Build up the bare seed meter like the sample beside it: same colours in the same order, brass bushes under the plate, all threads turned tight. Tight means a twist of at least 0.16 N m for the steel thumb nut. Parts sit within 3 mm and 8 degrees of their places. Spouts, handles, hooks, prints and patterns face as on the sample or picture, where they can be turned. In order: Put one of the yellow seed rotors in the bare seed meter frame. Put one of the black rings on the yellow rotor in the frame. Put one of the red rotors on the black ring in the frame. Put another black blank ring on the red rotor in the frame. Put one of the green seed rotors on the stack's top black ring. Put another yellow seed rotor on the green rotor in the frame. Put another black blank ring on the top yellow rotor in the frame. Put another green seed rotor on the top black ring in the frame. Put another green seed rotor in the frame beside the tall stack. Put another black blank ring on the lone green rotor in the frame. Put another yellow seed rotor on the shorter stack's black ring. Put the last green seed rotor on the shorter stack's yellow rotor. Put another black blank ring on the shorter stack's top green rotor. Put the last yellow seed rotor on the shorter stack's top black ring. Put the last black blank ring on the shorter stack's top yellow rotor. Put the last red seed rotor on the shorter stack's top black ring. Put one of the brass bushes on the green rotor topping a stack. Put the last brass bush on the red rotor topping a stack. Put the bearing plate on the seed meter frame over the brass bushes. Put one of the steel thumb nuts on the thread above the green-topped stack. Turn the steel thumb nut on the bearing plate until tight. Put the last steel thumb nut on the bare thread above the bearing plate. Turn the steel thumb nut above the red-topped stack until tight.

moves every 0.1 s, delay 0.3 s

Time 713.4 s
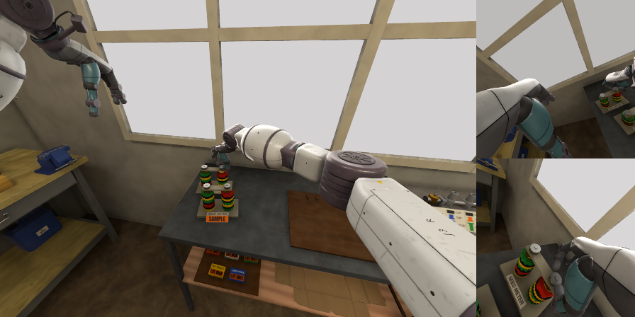C532 R479628441500600500454499589013t513533633i537579635m509554587e565561331 L400532387500600500507500400119t522514652i530370654m506370654e348552293

Rt505505499
Rt506504499i497497498
Rt507503499i496497498
Rt507502498i494498498
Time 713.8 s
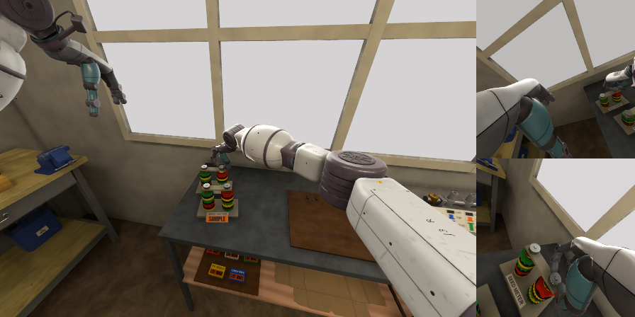C532 R479628442500600500454499589004t511539634i539572636m509554587e565561331 L400532387500600500507500400119t522514652i530370654m506370654e348552293

Rt509503498i494497498
Rt509503498i494497498
Rt509504498i495496498
Rt508504498i495496497
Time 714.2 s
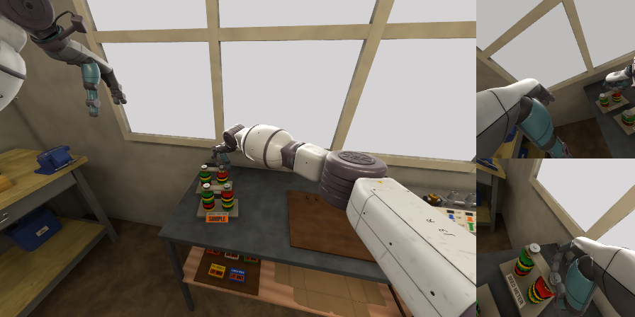C532 R479628442499600500454499589007t514537634i536574636m509554587e565561331 L400532387500600500507500400119t522514652i530370654m506370654e348552293

hold
Rt503498499i498502499
Rt502497499i499505499
Rt501497499i501505500
